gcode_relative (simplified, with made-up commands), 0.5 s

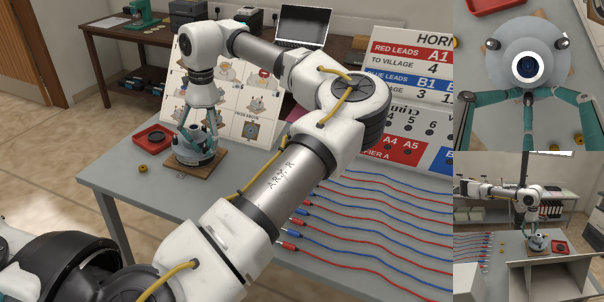R 591 -71 894, 0 0 -100, 39 -92 0, 22, tips 0 -17 199, 14 9 199, -16 9 199. Base. Camera 0 -333 1385, 75 25 -61, 32 -95 0

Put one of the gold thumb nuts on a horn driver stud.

G91 G1 X-0.5 Y0.2 Z15.8 A0.0 B0.0 C0.0 S33.0
M100 (thumb) 0.0 -1.8 0.5
M100 (index) 2.0 0.7 0.5
M100 (middle) -1.2 0.6 0.0
